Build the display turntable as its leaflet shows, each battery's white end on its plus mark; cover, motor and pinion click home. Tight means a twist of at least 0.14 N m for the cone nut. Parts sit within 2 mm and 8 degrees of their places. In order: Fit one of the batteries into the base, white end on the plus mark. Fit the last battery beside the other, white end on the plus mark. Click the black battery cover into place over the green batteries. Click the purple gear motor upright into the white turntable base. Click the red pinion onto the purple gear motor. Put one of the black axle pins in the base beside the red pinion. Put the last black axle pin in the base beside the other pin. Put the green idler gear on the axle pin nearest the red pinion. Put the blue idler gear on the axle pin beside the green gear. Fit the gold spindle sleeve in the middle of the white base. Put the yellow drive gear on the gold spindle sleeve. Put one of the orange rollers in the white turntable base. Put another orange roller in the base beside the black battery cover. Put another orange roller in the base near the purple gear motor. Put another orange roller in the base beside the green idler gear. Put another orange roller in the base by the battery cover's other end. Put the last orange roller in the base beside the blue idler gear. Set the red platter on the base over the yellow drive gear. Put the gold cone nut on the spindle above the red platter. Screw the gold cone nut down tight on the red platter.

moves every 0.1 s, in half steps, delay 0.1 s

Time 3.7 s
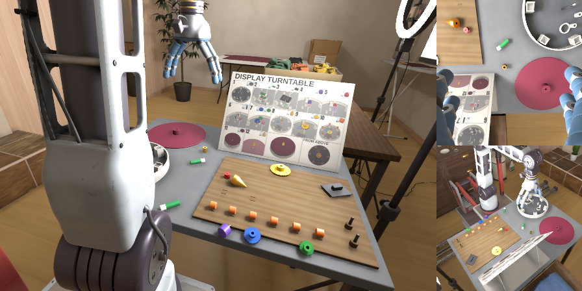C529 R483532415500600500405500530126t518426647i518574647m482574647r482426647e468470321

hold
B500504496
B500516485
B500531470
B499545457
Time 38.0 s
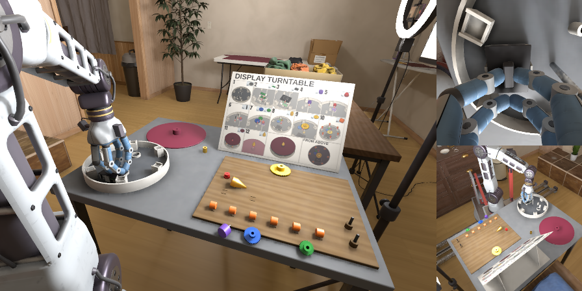C529 R432591382510599497533500594006t518489646i518511646m482506645r482495646e445500295

R500500500
R500498500
hold
hold
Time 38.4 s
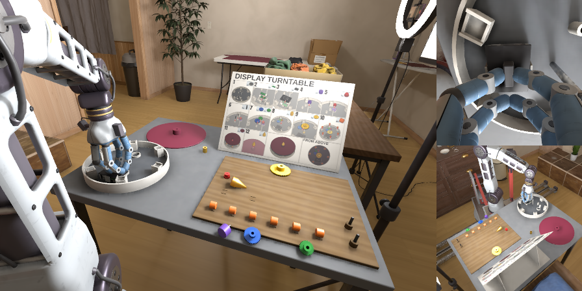C529 R432591382511599496533500594007t518489646i518511646m482506645r482495646e445501295

Rt500506498i500491497m500493497r500507497
R499498502t499500500i500499500m500499500r500501500
Rt500499500i500501500m500501500r500499500
hold
Rt500500499i500501499m500501499r500499499
R501496498t500499500i500501500
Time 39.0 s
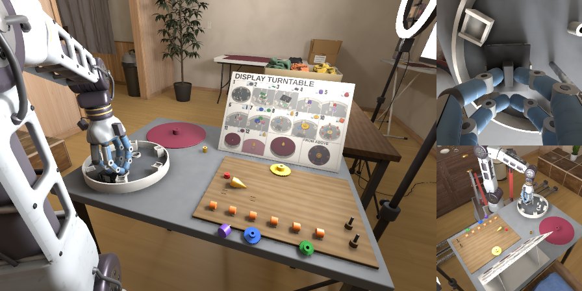C529 R432591382512599496533500594010t518486647i518513647m482507646r482493646e445500296

R506478496500504500500t500496500i500505500m500505500r500495500
R516460492503512499500t500492500i500508500m500511501r500488501
R542458476507530499500t500489500i500511500m500515501r500485501
R570468462512550498500i500509500m500513501r500487501
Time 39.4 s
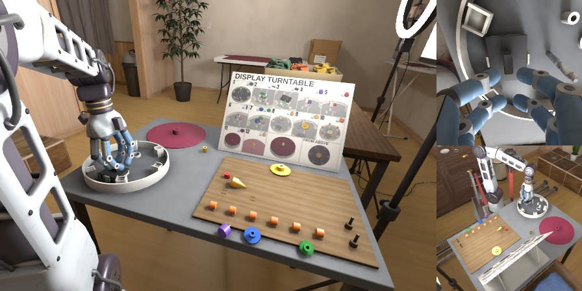C529 R435585380512599497539498592021t518481647i518518646m482514646r482486646e445501293

R585478453514560497500t500496500i500505500
R588486450514562497500r500496500
R589490453516562498500m500502500r500498500
R589494453515564500500
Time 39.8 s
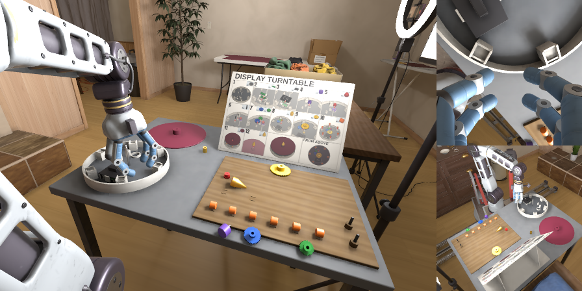C529 R453581371512599502574489566034t518475647i518525647m482524647r482476647e443504277

R587498452515564500500
R587502452515564500500
R589504453515562500500
R590506451516562502500
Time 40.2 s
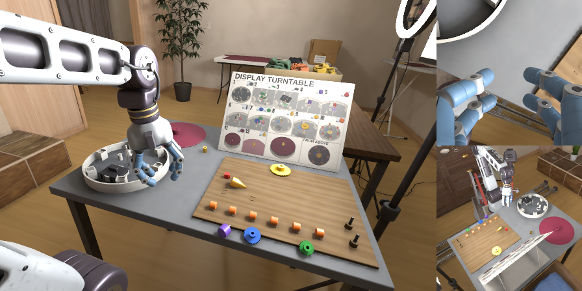C529 R472580361513599507596485523034t518475647i518525647m482525647r482475647e430507268

R590508451516562504500
R589510453516562504500
R591514453516562504500
R589520453516562504500
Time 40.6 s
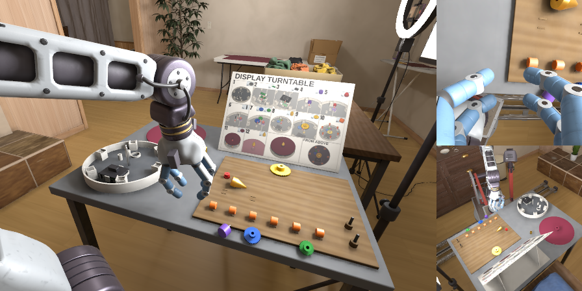C529 R491582350514598513597489477034t518475647i518525647m482525647r482475647e415508275

R586528456515560506500
R577532461515554506500
R557536472511538505500
R533536483506522502500
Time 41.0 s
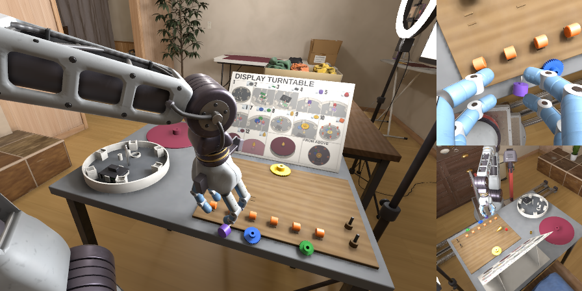C529 R508588341516597518579499439034t518475647i518525647m482525647r482475647e413505291

R514522493502510501500
hold
hold
R502512501
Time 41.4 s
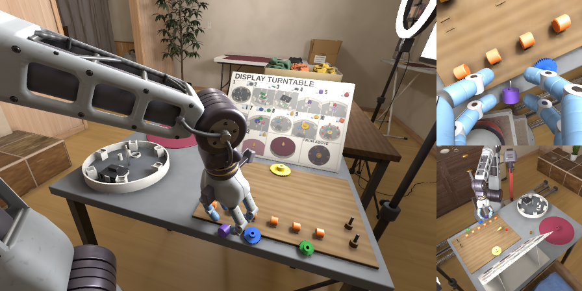C529 R510592340516597519575500434034t518475647i518525647m482525647r482475647e416504294

R504522502
R504526502
R502522501
R500514500
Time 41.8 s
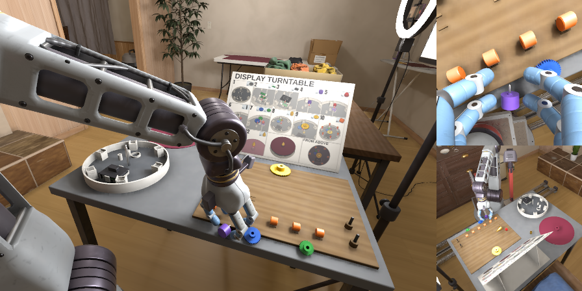C529 R511596340516597518575500434034t518475647i518525647m482525647r482475647e417504295

hold
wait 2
Rt500504500i500497500m500496500r500504500
R502502501t500507500i500493500m500493500r500507500
Rt500510500i500490500m500490500r500510500
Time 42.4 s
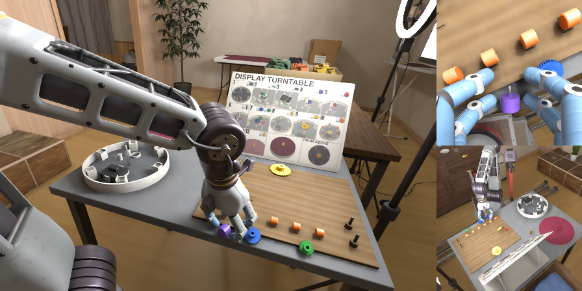C529 R511597340516597519575500434033t518476647i518524647m482524647r482476647e418503295

Rt500506500
Rt500503498i500496498m500495498r500505498
Rt500503498i500495498m500492497r500508497
hold
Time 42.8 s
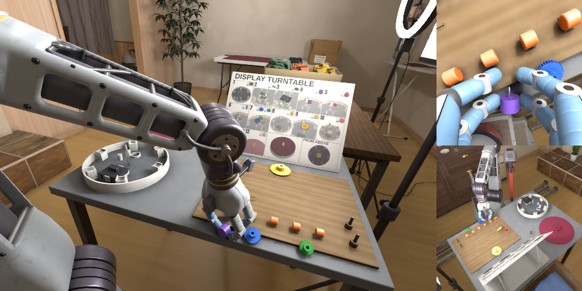C529 R511597340516597518575500434016t518484647i518516647m482519647r482481647e418503295

Rr500507497
Ri500499499m500493497
R500496500
R499478502500498500500
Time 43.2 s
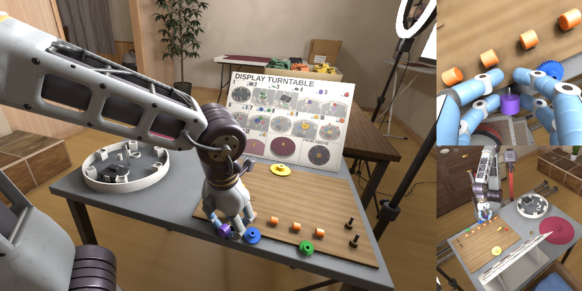C529 R511597340516597519575500434009t518487645i518512645m482518647r482482646e418503295

R501460509504494502500
R506454533513478510500
R513456557521462517500
R518468570527454518500
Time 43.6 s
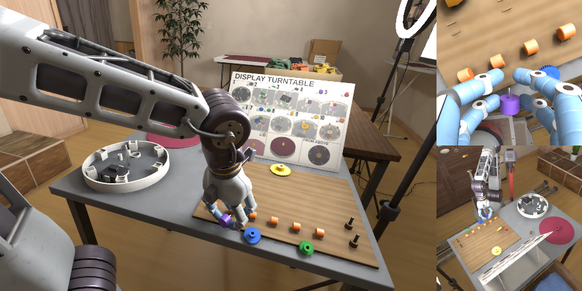C529 R511590343512596524580505440009t518487645i518512644m482518646r482482646e419503296

R517478574534450518500
R517486574537452515500
R517490574540454512500
R516494576543456511500
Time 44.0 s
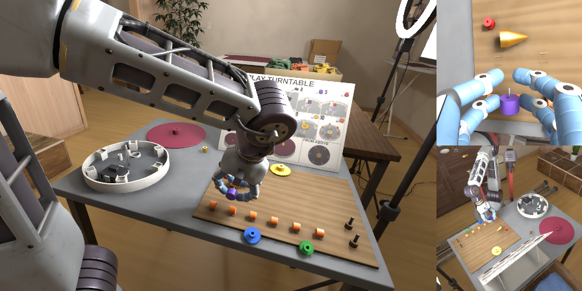C529 R514585359488589545593526474009t518487645i518512644m482518646r482482646e436500303

R516498576546458508500
R516502576548460505500
R517504574550462504500
R517508574553466503500
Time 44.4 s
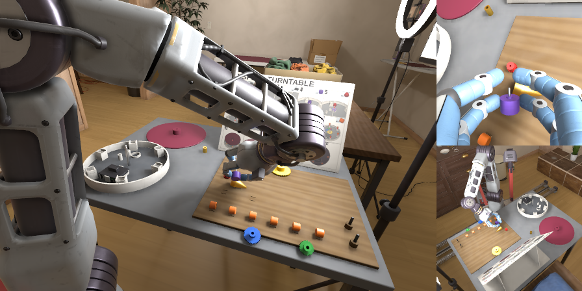C529 R517583374469572562594533508009t518487645i518512644m482518646r482482646e456501309

R516510576554470501500
R516512576556474500500
R515518573557476498500
R513524568554482496500
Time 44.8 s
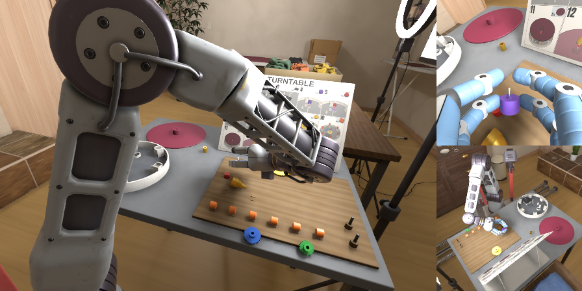C529 R520585393450542576586522545009t518487645i518512644m482518646r482482646e477506318

R510528560548486498500
R507526540533492499500
R504524521518496499500
R502518510509500499500
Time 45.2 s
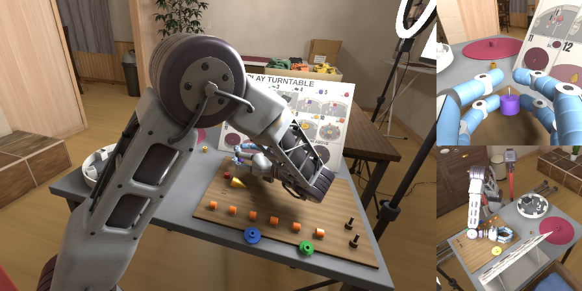C529 R522589405442518579581504558009t518487645i518512644m482518646r482482646e494516327

R501516503
R500508500
hold
hold
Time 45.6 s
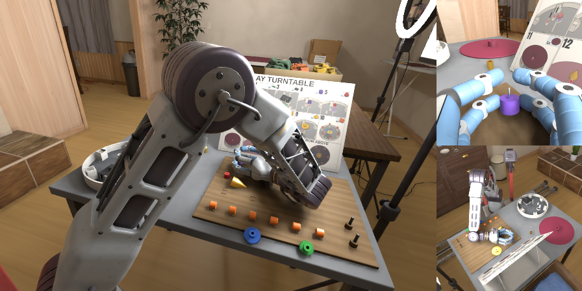C529 R523592406442514580581500559009t518487645i518512644m482518646r482482646e496518329

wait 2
Rt500499500i500501500m500494498r500506498
R500502500t500494501i500506502m500500499r500500499
Rt500489501i500512502m500506500r500494500
Rt500489502i500513503m500508501r500492501
Ri500509501m500508501r500492501
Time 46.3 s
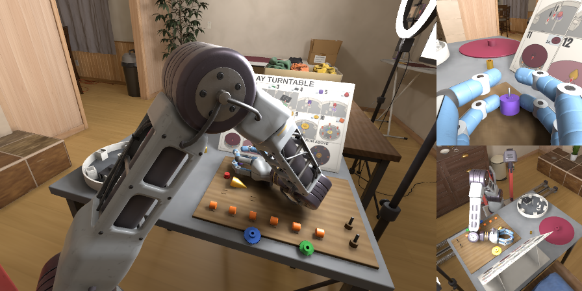C529 R523593407442514580581500559019t518481646i518517645m482520646r482480646e497518329

Rm500504501r500496501
Ri500502500
R500496500
R500484500495500496500
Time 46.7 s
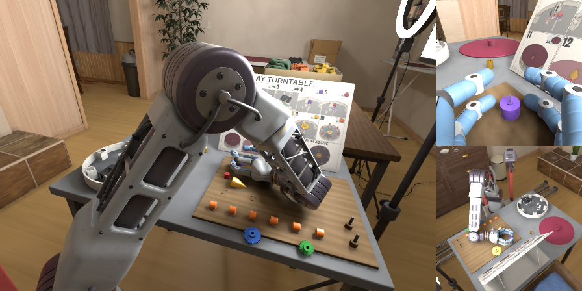C529 R523593407442514580581500559035t518474647i518525646m482526647r482474647e497518329

R501472498489500491500
R502472496476498479500
R503480497463498469500
R502486496455500462500
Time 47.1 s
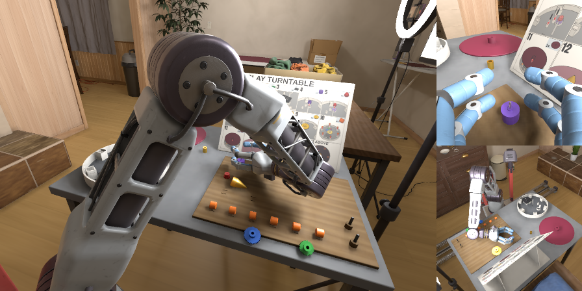C529 R523589406443525578580499559035t518474647i518526647m482526647r482474647e491514327

R502490496452500460500
R503492497452498460500
R503494497452498460500
R503496499452498460500
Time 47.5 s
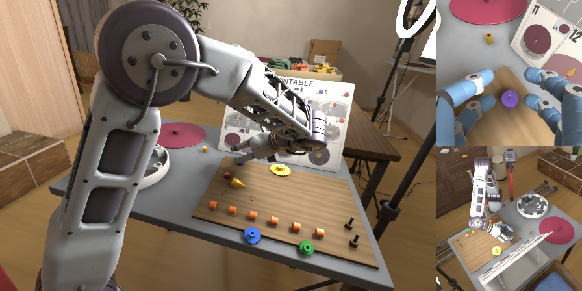C529 R524588405454564562579498561035t518474647i518526647m482526647r482474647e477507324

R503498499452498460500
R503498499452498460500
R503500499452498460500
R503502499451498462500
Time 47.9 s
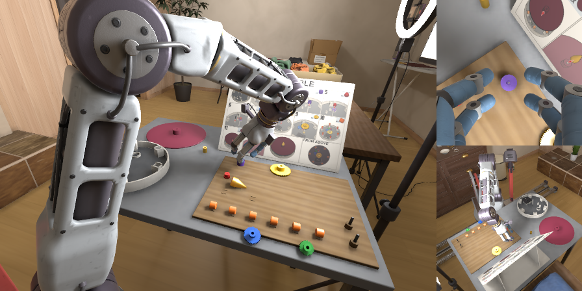C529 R525588404476592533577497564035t518474647i518526647m482526647r482474647e468505326

R503506499454498466500
R501508498464498472500
R500510500475498481500
R500506500487498490500
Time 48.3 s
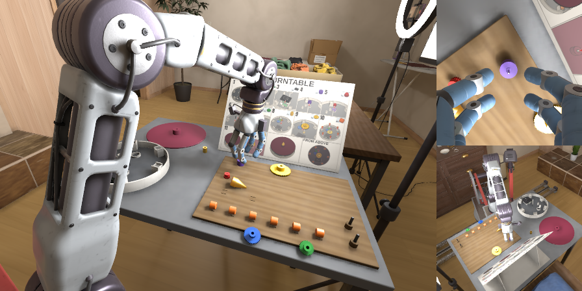C529 R526589403500600501576499566035t518474647i518526647m482526647r482474647e465506331

hold
hold
hold
R501514498
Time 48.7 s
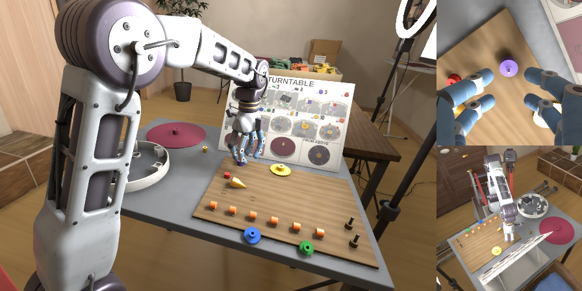C529 R526590403504600496575500566035t518474647i518526647m482526647r482474647e465506333

R501526498
R500530500
R500524500
R500514500
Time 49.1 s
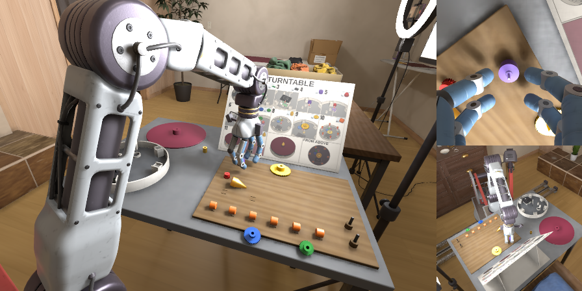C529 R526594403504600496575500566035t518474647i518526647m482526647r482474647e466506334

hold
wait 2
Rt500505500i500497500m500496500r500504500
Rt500508500i500493500m500492500r500508500
Rt500511500i500490500m500489500r500511500
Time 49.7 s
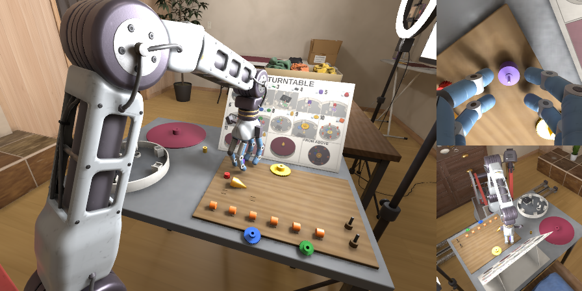C529 R526596402504600496575500566034t518475647i518526647m482526647r482474647e466507334

Rt500506500i500488500m500488500r500512500
Rt500501500i500499500m500494500r500506500
Rt500503499i500497499m500498499r500502499
R500502500t500508497i500493497m500496497r500504497
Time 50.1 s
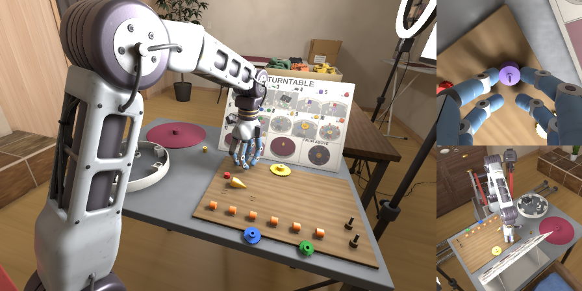C529 R526595403504600496575500566021t518482648i518519648m482514647r482486647e466507334

Rt500511496i500487496m500491496r500509496
R496490500t500511496i500486495m500490496r500510496
R487472501500498500500
R462458504500494500500m500497499r500503499
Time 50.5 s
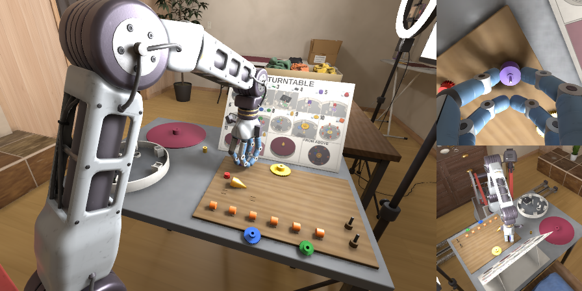C529 R526594403504600496575500566020t518484647i518520647m482507643r482493643e466507334

R429454505499488502500
R404460508500482500500
R390468510500480500500
R383478510500480500500
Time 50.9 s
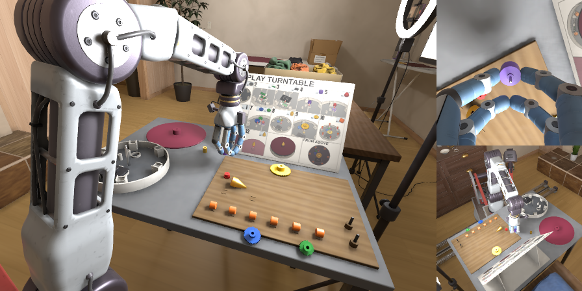C529 R509585404505600496568499574020t518484647i518520647m482507643r482493644e458504329

R381484509499480502500
R381488509499478502500
R382492512499478502500
R382496512501478503500
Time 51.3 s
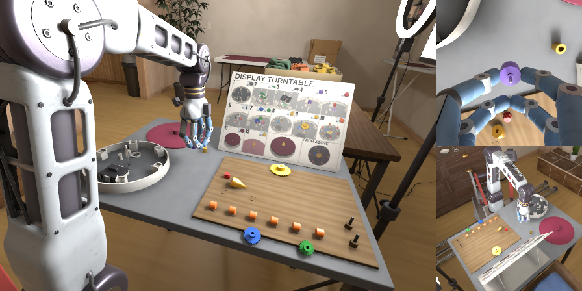C529 R487582406506600496557500582020t518484647i518520647m482507643r482493644e449501321

R381502509501480503500
R381506511500480500500
R381508511500478500500
R387516511501478503500
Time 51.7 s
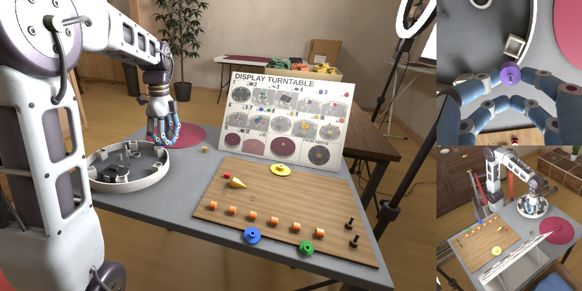C529 R462582408506600497544500590020t518484647i518520647m482507643r482493644e445501318

R394528510501482503500
R419538507499486502500
R457540504
R488532502
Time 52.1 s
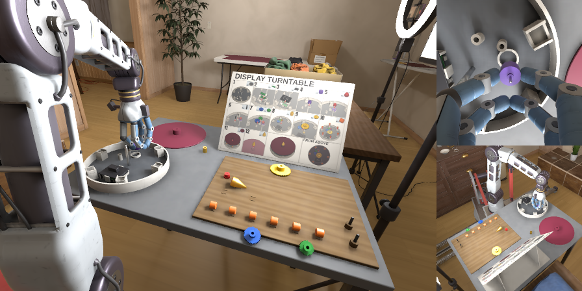C529 R439589410507600498530500595020t518484647i518520647m482507643r482493644e442501320

R500518500
hold
R500500500
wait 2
R498504499
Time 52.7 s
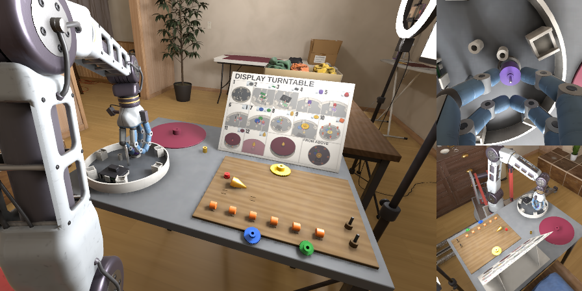C529 R438592411506600498530500595020t518484647i518520647m482507643r482493644e441501321

R498506499503500499500
R498508499
R501508498
R500508500
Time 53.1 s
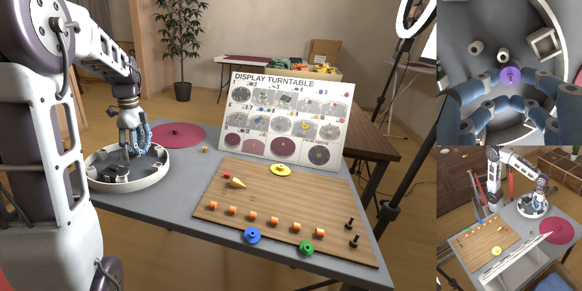C529 R438593410506600499530499595020t518484647i518520647m482507643r482493644e441501321

R500506500
hold
R500500500
hold
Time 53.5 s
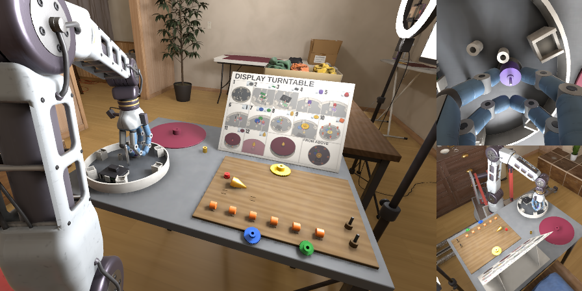C529 R438594410506600499530499595019t518484647i518519647m482507643r482493644e441501321

hold
hold
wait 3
R500502500499500502500
R500502500498500504500
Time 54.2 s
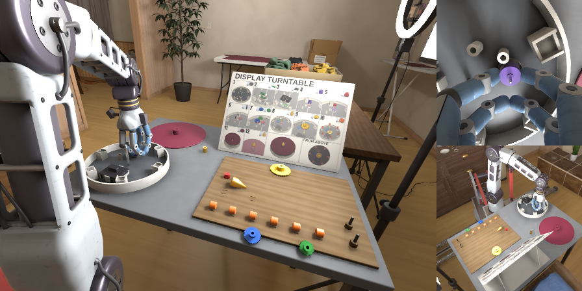C529 R438594410506600499530499595019t518484647i518519647m482507643r482493644e441501321

hold
hold
Rt500507497i500489496m500498499r500502499
R500498500t500502499i500496499m500499500r500501500
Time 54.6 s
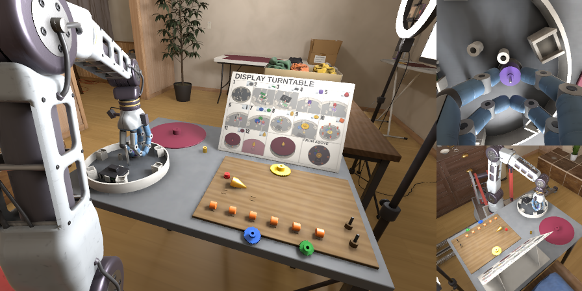C529 R438594410505600499530500595019t518484647i518519647m482507643r482493644e442501321

Rt500499500i500501500m500501500r500499500
hold
Rt500499500i500501500m500501500r500499500
Rm500502500r500498500
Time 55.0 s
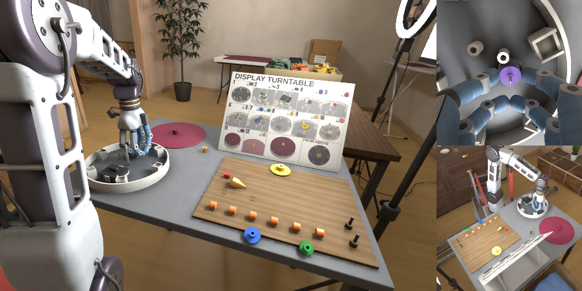C529 R438594410505600499530500595023t518482647i518521647m482508644r482492644e442501321

R499494502t500497500i500503500m500503500r500497500
R501488503t500495499i500505499m500509501r500491501
R501484503t500496500i500504500m500510502r500489502
R502486501t500498499i500501499m500510502r500490502
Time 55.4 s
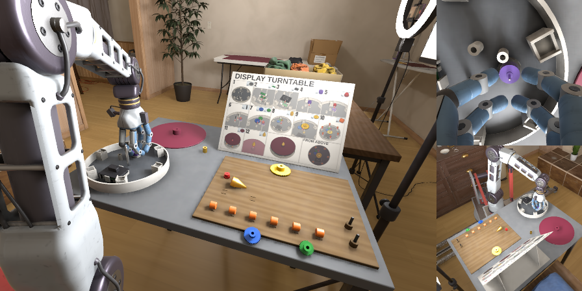C529 R438593411505600499530500595028t518479647i518523647m482511644r482489644e442501321

R500492500i500498500
Rt500501500i500497500m500504501r500496501
R500500500
hold
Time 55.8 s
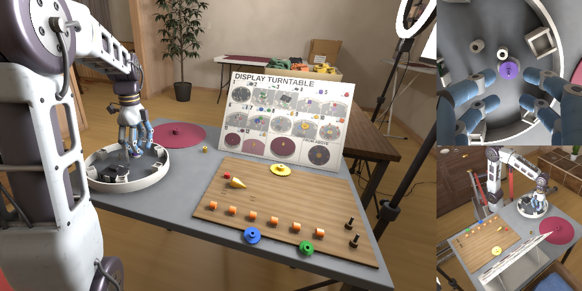C529 R438591411505600499530500595030t518478646i518524647m482520646r482480646e442501320

Rt500501500i500499500m500500501r500501501
Rt500504500i500495500m500496500r500504500
Rt500505500i500492500m500492500r500508500
Rt500505500m500495500r500505500
Rt500505500i500495500m500495500r500505500
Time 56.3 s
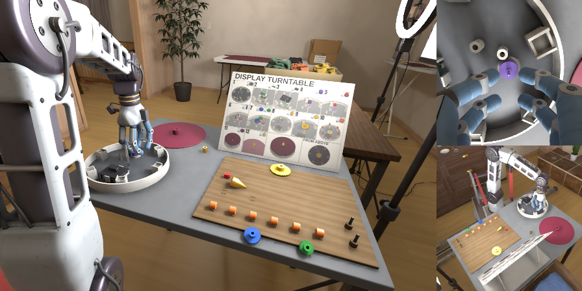C529 R438591411505600499530500595022t518481647i518519647m482518646r482482646e442501320

Rt500505500i500495500m500496500r500504500
Rt500502499i500497499m500497499r500503499
Rt500505498i500491497m500492497r500508497
Rt501500500i500499500m500500501r500500501
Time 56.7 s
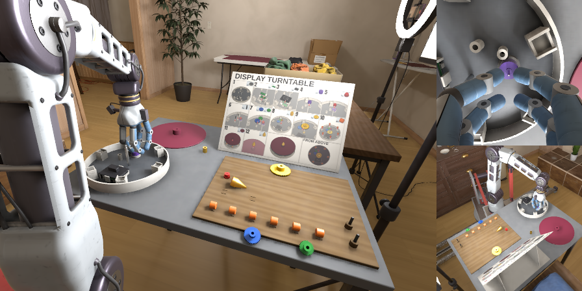C529 R438591411505600499530500595010t518487646i518513647m482513646r482487646e442501320

R500508500t500503500i500496499m500496499r500504499
R500518500t500504499i500495498m500495498r500505498
R500524500t500499501i500502501m500501501r500499501
R501526498t500500501
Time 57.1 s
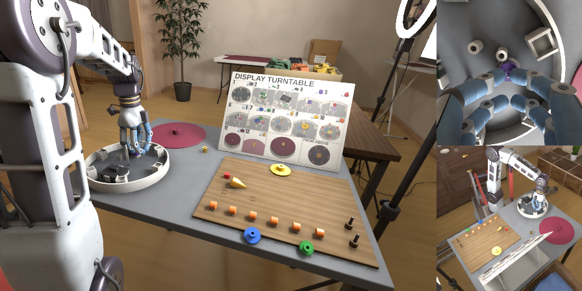C529 R438592411504600499530500595003t518489646i518508644m482507644r482492645e442501321

R503526499t500499500m500503501r500497501
R503522499t500503499i500499501m500496498r500504498
R500510500t500504499i500496500m500492497r500508497
R500500500i500496500
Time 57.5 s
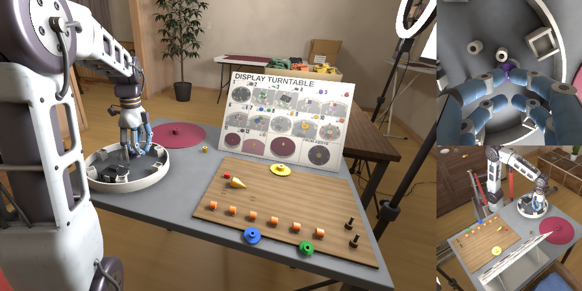C529 R438593411503600499530500595004t518488645i518508644m482509645r482491645e442501321

R500498500
R500498500m500497499
Rt500503498i500498499m500499499r500501499
Rt500502499i500500499m500500499r500500499
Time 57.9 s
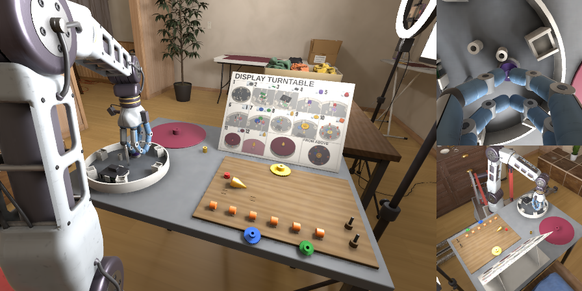C529 R438592411504600499530500595003t518489646i518508645m482507645r482494645e442501321

R500496500t500501499i500501500m500501500r500499500
R500478500t500499500i500503501m500503501r500497501
R505458498500496500500t500495501i500508502m500509502r500491502
R532446492500480500500t500491501i500511502m500512502r500488502
R563448483500464500500
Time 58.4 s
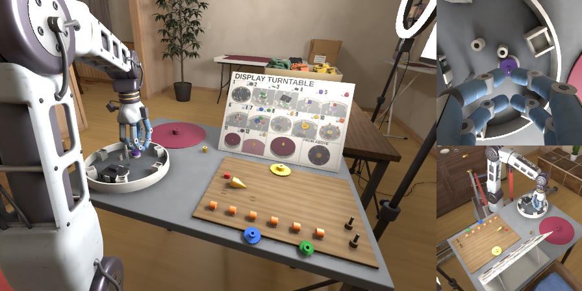C529 R438588411505600499529500596007t518488646i518511646m482510645r482490645e442501320

R588460476503450499500
R598478473503442499500
R602488473503440497500
R604494474503438497500
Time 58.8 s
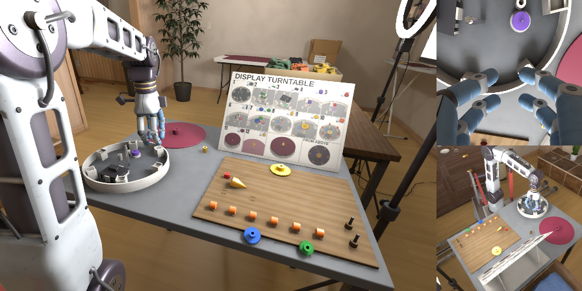C529 R455579406504600502495498600023t518480646i518520647m482520647r482481647e443500312

R602498473502438494500
R602504473502438494500
R602506473502438494500
R602510473503438493500
